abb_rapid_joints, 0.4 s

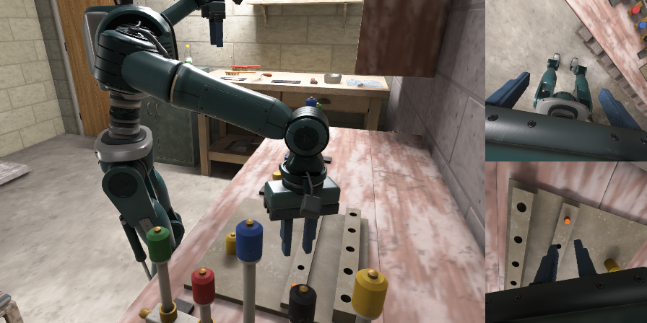R joints 74 94 -94 68 -81 73 -113, 297 -683 101, 0 1 -100, -100 7 0, 27. L joints 121 28 -82 115 -56 98 -88, 301 59 389, 0 0 -100, 0 -100 0, 110. Torso joints 483. Base. Camera 96 -1094 458, 23 89 -40, 97 -25 0
T_ROB_R: MoveAbsJ [74.3,93.6,-93.7,68.3,-81.1,73.0,-112.9], vmax, fine, tool0;
T_ROB_R: g_MoveTo 26.6;
T_ROB_L: MoveAbsJ [120.6,27.7,-81.8,114.8,-55.6,97.7,-88.4], vmax, fine, tool0;
T_ROB_L: g_MoveTo 110.0;
Set_torso [483.4];
Set_base [0.0,0.0,0.0];

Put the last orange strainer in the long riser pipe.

T_ROB_R: MoveAbsJ [70.0,90.3,-97.5,59.5,-75.1,66.9,-120.0], vmax, fine, tool0;
Set_base [0.1,0.0,0.0];
